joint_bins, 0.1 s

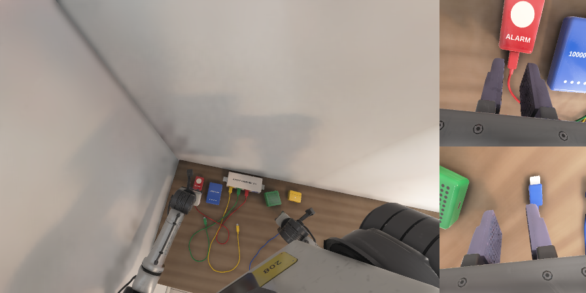R joints -55 8 -7 119 -20 -64 93, 44 -272 56, 8 -27 -96, -96 -28 0, 31. L joints 6 17 -51 97 13 -71 9, 348 37 64, 22 -20 -95, -67 -74 0, 22. Torso joints 573. Base. Head -29 69. Camera 209 -27 896, 32 -17 -93, -48 -88 0

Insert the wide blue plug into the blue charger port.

126 128 130 126 129 132 130 83 128 128 128 128 128 128 128 59 128 128 128 128 128 128
